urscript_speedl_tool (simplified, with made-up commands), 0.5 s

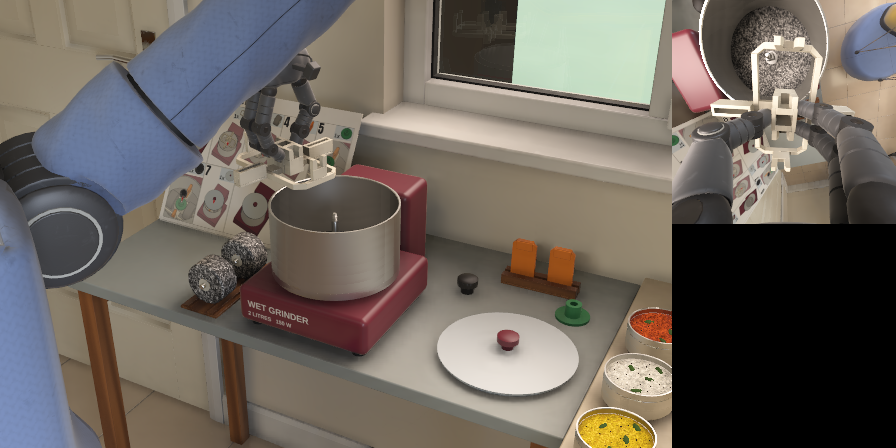R -97 561 1384, 0 100 -1, -73 0 -68, 26, tips 0 -25 176, 15 24 178, -15 24 178. Base. Camera 867, -1 46 89, 100 2 0

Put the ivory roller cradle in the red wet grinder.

speedl(in_tool([0.149, -0.062, 0.055, -0.01, -0.01, -0.53]), a=5)
rq_move(237)
set_thumb([0.000, 0.000, 0.000])
set_index([0.000, 0.000, 0.000])
set_middle([0.000, 0.000, 0.000])
set_base([0.000, 0.000, 0.000])
